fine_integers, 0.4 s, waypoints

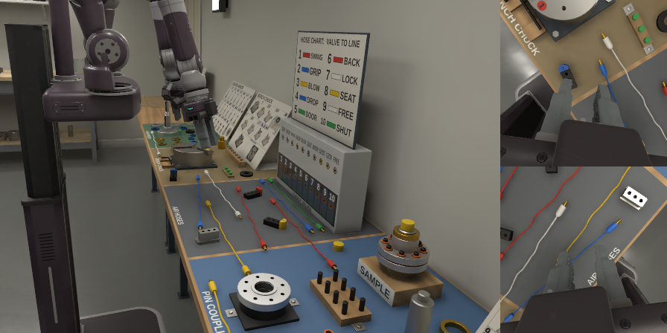R 317 -254 238, 20 -22 -95, -70 -71 1, 27. L 315 116 239, 21 21 -96, 71 -71 0, 27. Base. Camera 15 -1363 550, 35 88 -31, 94 -35 4
31719,-25386,23849,27618,-11347,4163,2697,31515,11588,23920,-27699,-11507,-4198,2697,0,0,0

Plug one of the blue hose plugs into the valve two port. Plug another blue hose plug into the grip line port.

31825,-25537,23775,27621,-11350,4157,2697,31621,11460,23900,-27692,-11505,-4194,2697,9726,-6655,-200
